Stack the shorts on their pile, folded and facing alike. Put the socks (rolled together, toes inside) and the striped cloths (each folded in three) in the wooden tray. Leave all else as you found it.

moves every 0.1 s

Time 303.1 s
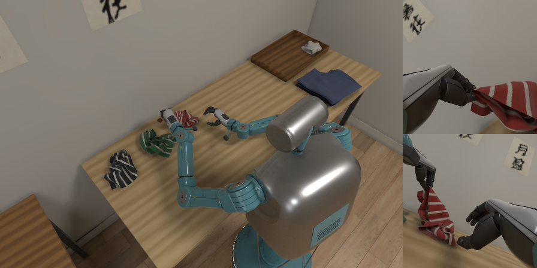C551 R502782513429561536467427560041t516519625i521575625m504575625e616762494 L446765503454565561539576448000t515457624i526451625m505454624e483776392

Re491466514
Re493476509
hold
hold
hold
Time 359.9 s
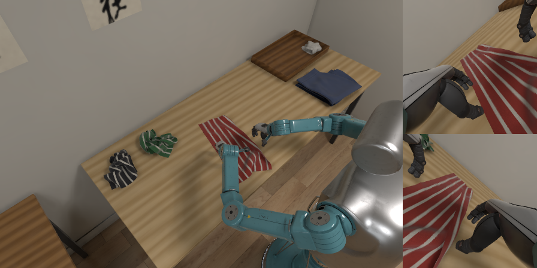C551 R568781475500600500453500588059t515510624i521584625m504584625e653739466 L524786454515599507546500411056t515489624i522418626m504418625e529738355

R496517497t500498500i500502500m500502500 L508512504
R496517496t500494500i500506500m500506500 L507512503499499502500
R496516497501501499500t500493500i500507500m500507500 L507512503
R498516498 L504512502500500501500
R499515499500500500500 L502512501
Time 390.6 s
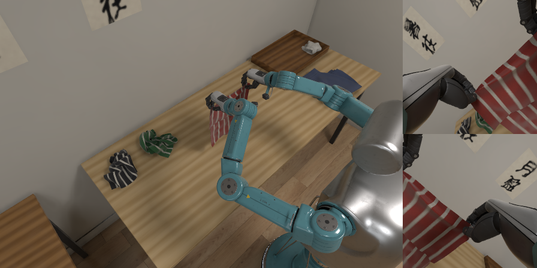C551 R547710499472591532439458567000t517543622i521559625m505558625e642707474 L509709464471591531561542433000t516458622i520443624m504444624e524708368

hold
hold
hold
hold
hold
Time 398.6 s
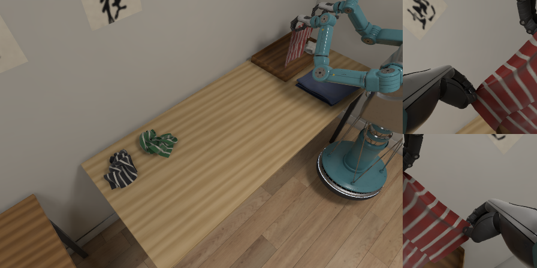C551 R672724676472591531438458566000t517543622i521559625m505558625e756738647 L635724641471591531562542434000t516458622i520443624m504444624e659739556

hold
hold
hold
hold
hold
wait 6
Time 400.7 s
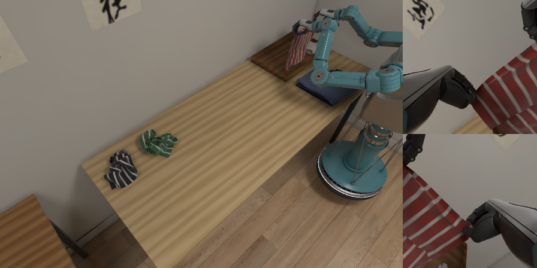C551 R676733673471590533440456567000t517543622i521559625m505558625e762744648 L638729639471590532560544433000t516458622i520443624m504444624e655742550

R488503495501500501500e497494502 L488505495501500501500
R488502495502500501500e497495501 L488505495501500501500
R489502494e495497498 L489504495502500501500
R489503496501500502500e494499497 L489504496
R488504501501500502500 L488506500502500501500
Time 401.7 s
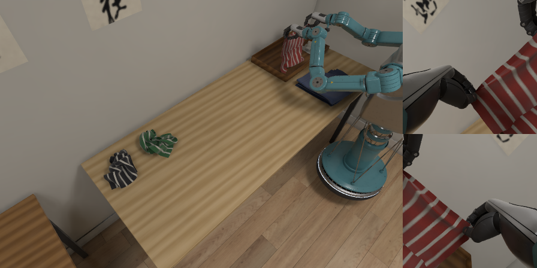C551 R662737674466586538443449564000t517543622i521559625m505558625e758743646 L625736639465586538558551436000t516458622i520443624m504444624e654747544

R490509509503500502500 L489511509503500502500
R492511509503500502500 L492513509503500502500
R493513509502500502500 L493514509502500502500
R492512510502500502500 L493513510502500502500
R492512510503499503500 L492513510503500503500
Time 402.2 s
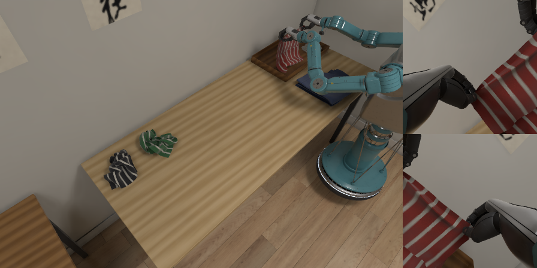C551 R658743679463583542445444562000t517543622i521559625m505558625e757745645 L620742644462583541556556438000t516457622i520443624m504444624e656749544

R493512510 L493513509
R496508506502500501500 L496509506502500501500
R499502502
hold
hold
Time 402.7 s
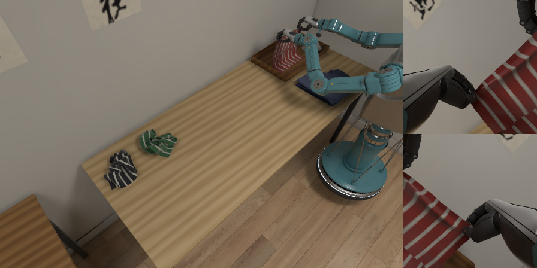C551 R655746682461581544445441560000t517543622i521559625m505558625e757746644 L618746647461581544555559440000t516457622i520443624m504444624e657751544

hold
hold
R500500500
L499499499
hold
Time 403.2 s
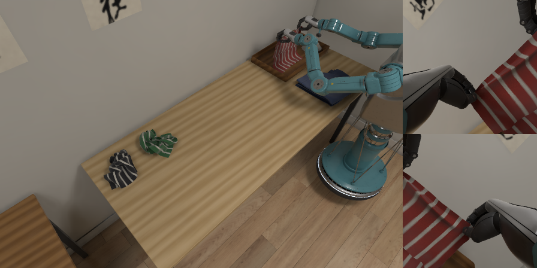C551 R656746682461581544446441560000t517543622i521559625m505558625e757746644 L618746647461581544554559440000t516457622i520443624m504444624e657751544

hold
hold
hold
hold
hold
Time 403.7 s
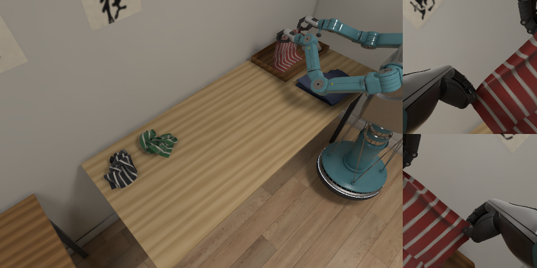C551 R656746682461581544446441560000t517543622i521559625m505558625e757746644 L617746647461581544554559440000t516457622i520443624m504444624e657751544

hold
hold
hold
hold
hold
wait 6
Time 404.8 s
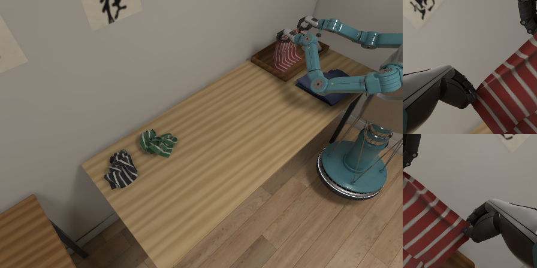C551 R656746682461581544446441560000t517543622i521559625m505558625e757746644 L617746647461581544554559440000t516457622i520443624m504444624e657751544

R497507506501499502500 L497507506501502502500
R494513512502497503500 L493513512503503503500
R493517516503496503500 L492517515504504503500i500511496
R493516516504496503500 L492516515504504503500
R493517515504496504500 L492516514504504503500
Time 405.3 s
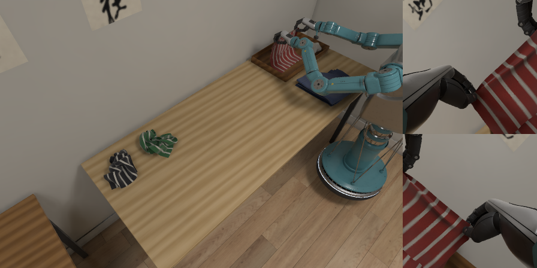C551 R652752687456577545445437555000t517543622i521559625m505558625e758747644 L614752653460577549549564440000t517458622i521443625m504444624e658752545

R492516515504496504500 L492516514504504503500
R492516514503496503500 L492516513503504502500
R493515512502496503500 L492515512503504502500
R493515512502496503500 L492515511503504502500
R493515512502496503500 L492515511503504502500
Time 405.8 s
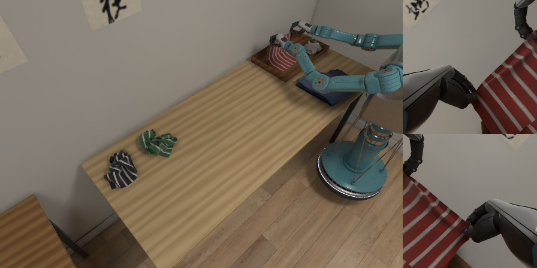C551 R648760695448572545446431548000t517543622i521559625m505558625e757748642 L610760660460573556541569440000t517458622i521443625m504444624e661751549

R493515512502496502500 L492515511503504502500
R494515510502496502500 L493515510503503501500
R499513502501498501500 L499513503
R505510495500501500500 L505510495500499500500
R508509491500503499500 L508509490499498500500
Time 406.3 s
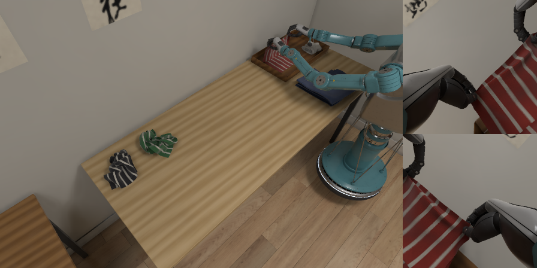C551 R647767697444570544445429544000t517543622i521559625m505557625e755749639 L608767662461570560538571441000t517458622i521443625m504444624e664751552

R509509490499503499500e512512500 L509509489499497499500
R510510488499502499500 L511510488498497499500
R512510486499502499500 L512510487498497499500e502515485
R513511485498503498500 L513510486498498499500e502514484
R512510486498503498500 L513510486498498499500
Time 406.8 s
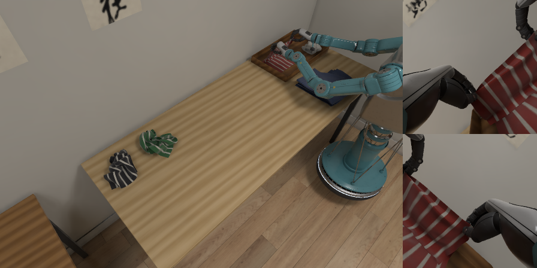C551 R652773691448572546446431548000t517543622i521559625m505557625e762756639 L614772656460572556542569441000t517458622i521443625m504444624e666760545

R512510486498502498500 L513510486498498498500
R512511486499502498500 L512511486498498498500
R511512486498502498500 L512512487497498498500
R511513487497503497500 L511513488497497498500
R511514488497503497500 L511514488497497498500
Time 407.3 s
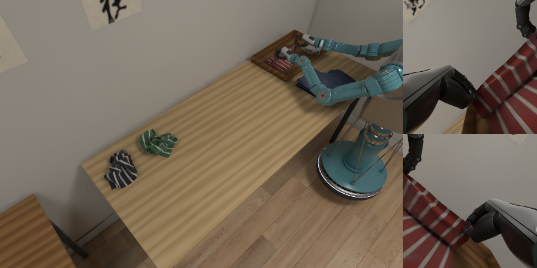C551 R659779683453576545445435553000t517543622i521559625m505557625e767763637 L621778649460576551547565440000t517458622i521443625m504444624e669767539

R511514488497502497500 L512514488497498498500
R511514488497502497500 L511514488497498498500
R510514488498502497500e508507497 L511515488497498497500
R509514489498502497500e506506497 L510515489497498497500
R508514489497503497500e505506495 L509514490497497498500
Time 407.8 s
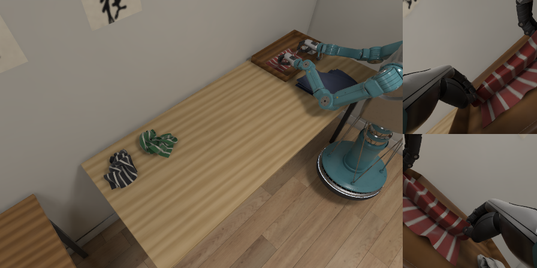C551 R664785678458580544444440557000t517543622i521559625m505557625e771767634 L626785643462580546552560439000t517458622i521443625m504444624e673772534

R508514490497503498500 L508513491497497498500
R507513491497502498500 L508513492497498498500e499502493
R505509494 L505508495498499498500
hold
hold
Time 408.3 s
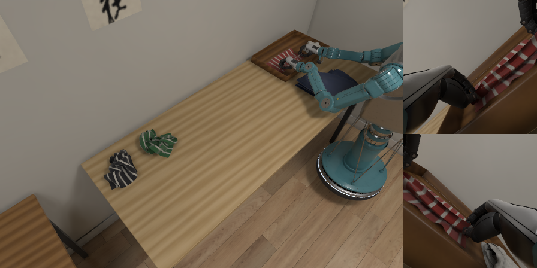C551 R668791673462583541444444562000t517543622i521558625m505557625e773769632 L630791639463583541556556438000t517458622i521443625m504444624e674773532

L500500500
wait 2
R501502499499500499500 L501502499499500500500
R502504498 L502505498498500499500
R502506497499500498500 L503506497
R502506497498500498500t500511496 L503505497499500498500t500488496i500510497
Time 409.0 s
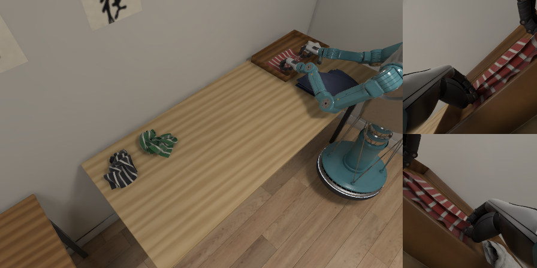C551 R669793673464584540443446562000t517543622i521558625m505557625e773770632 L631793638464584540556554437000t517458622i521443625m504444624e674774531

R501503499i499490497 L501503499499500498500t500490497i500509497m500503499
R499500501t500510496 L499501501498500499500t500491497i500508497m500502499
R498498503499500499500t499506498i499493498m500497499 L498499502t499495498i499505498m500501500
R498498502t499496501i500499499m500501500 L498498502499500499500t499503500i499501499m500498500
R498498502499500499500t498489502i501503500m500505500 L498498503t498510501i500495500m500494501
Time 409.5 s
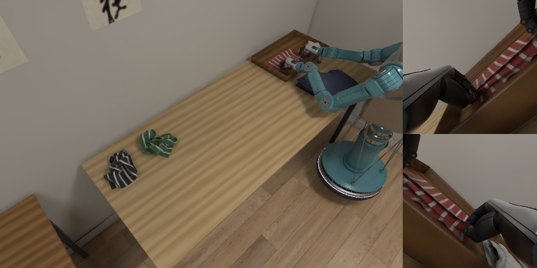C551 R668793673466586538442449563002t517541623i521558625m505558625e772769633 L630793638466586538558551436002t516459623i521443625m504443624e673773532

R498499502m500504500 L498498503t499509502i500497501m500496501
R498498503499500499500t499488502i500507501m500507501 L498499502499500499500t499512502i500492501m500493501
R498498503t500495501i500503501m500503501 L498499502t500505501i500497500m500497500
R498499502499500499500t500494500i500506500m500506500 L498498502499500499500t500507500i500494500m500494500
R498499502t500498500i500502500m500501500 L498498502t500501500i500499500m500499500
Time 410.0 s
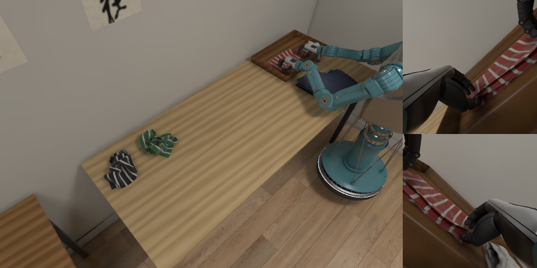C551 R667793674467587537441451564022t515528624i521565625m505566625e771768633 L629792639467587537558549435022t515472625i521435625m504434625e672771534

R498498503499501499500t500494500i500506500m500506500 L498499502499500499500t500506500i500494500m500495500
Rt500498500i500502500m500502500 L498499502t500501500i500498500m500499500
R501498499498500499500t500495500i500505500m500505500 L500498500498500499500t500505500i500494500m500495500
R503497496497499498500t500498500i500501500m500501500 L503497497497500498500t500501500i500499500m500499500
R504497496497500497500t500495500i500504500m500504500 L504496495497500497500t500505500i500496500m500495500
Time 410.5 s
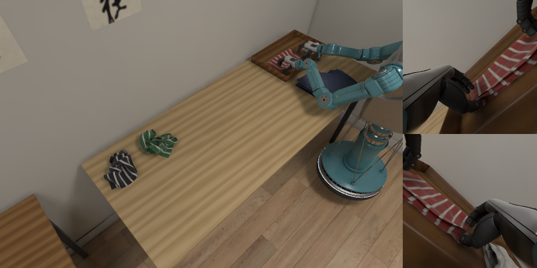C551 R668792674469589534440454566032t515524624i521570625m504570625e770767634 L630791639469589534560546434031t515476625i521430625m504430625e671770535

R504497495497500497500t500498500i500502500m500502500 L504497495497500497500t500502500i500499500m500498500
R504497495497500497500t500496500i500504500m500504500 L504497495497500498500t500505500i500496500m500496500
R504495496497500498500t500498500i500502500m500502500 L504495496497500498500t500502500i500498500m500499500
R503489497t500496500i500503500m500503500 L503488497t500504500i500496500m500496500
R501481498t500498500 L502481498t500501500i500498500m500498500
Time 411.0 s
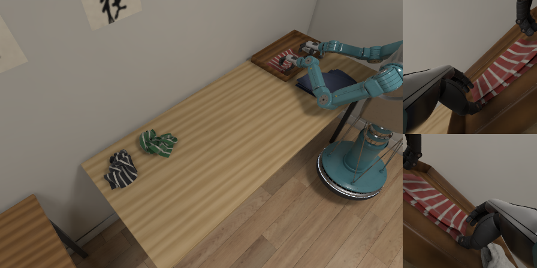C551 R670788672473591530439459568041t515519624i521575625m504575625e771766635 L632787637472591530561541432040t515481625i521426626m504426625e670770534

R501477498t500497500i500503500m500503500 L501477498t500504500i500496500m500496500
R502475498 L501476498t500502500i500499500m500499500
R503472496501500500500t500497500i500503500m500503500e500493508 L503472497501500500500t500504500i500497500m500497500
R505469494502500501500e501493508 L505468494502500501500t500502500i500499500
R506467493503500502500t500497500i500502500m500502500e501495507 L507467492502500502500t501503500i500497500m500497500
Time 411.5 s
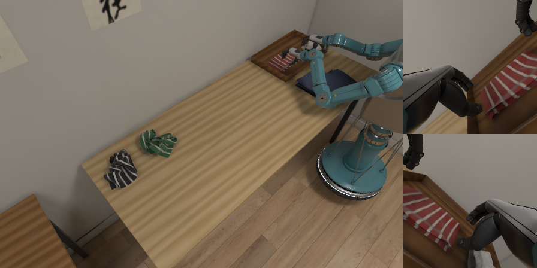C551 R671773670471590532439457567047t515516624i521578625m504578625e770763638 L633773635471590532561543433047t515484625i521423626m504422625e667767535

R506468493503500502500e500496505 L507469493502500503500e493495499
R504480496 L504481496
L501492499
R500500500
hold
hold
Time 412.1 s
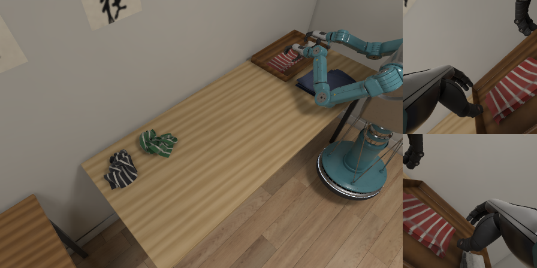C551 R673766668470589534440455566050t514514624i521579625m504579625e770762640 L635766633469589533560545434050t515486625i521421625m504420625e665766535

hold
hold
R499500500
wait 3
B500501500
B500504500
B501508501
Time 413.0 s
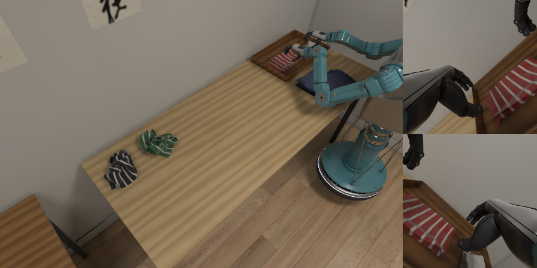C551 R672766668470589534440455566050t514514624i521579625m504579625e769762639 L634766633469589533560545433050t515486625i521421625m504420625e665766535

B501513501
B501517501
R500500499 B501521501
B502524502
B502528502
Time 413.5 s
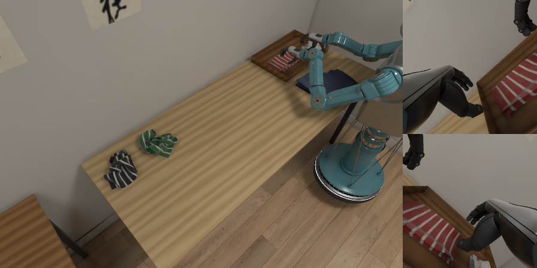C551 R664766661470589534440455566050t514514624i521579625m504579625e761762633 L626766626469589533560545434050t515486625i521421625m504420625e657766528

B502532502
B502536502
B503540502
B503544503
B503547503
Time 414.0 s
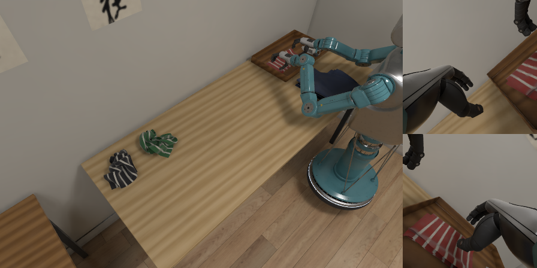C551 R647766647470589533439455565050t514514624i521579625m504579625e744762620 L609766612469589533561545434050t515486625i521421625m504420625e641766514

B503550503
B504553503
B504555504
B504558504
B504561504
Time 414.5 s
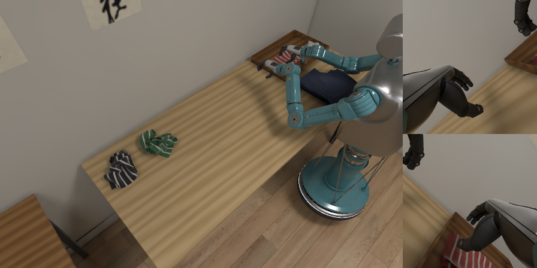C551 R622766626469589533438455564050t514514624i521579625m504579625e720762600 L585766591469589532561545435050t515486625i521421625m504420625e618766493

B504563504
B504565504
B504567504
B504569505
B505571505
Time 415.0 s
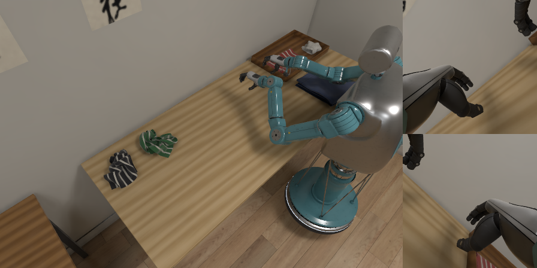C551 R592766600469589532437455563050t514514624i521579625m504579625e691762576 L556766564468589532563545436050t515486625i521421625m504420625e591766467

B505572505
B505573505
B505573505
B505574504
B505574504
